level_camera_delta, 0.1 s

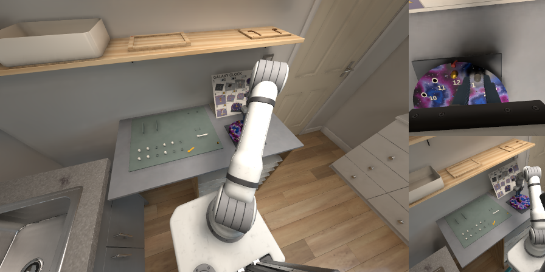R 290 647 689, 0 100 1, 96 0 28, 24. Base. Head -21 50. Camera 705, 0 76 64, 100 0 0

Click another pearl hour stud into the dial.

R469487490500500500500 B500500500
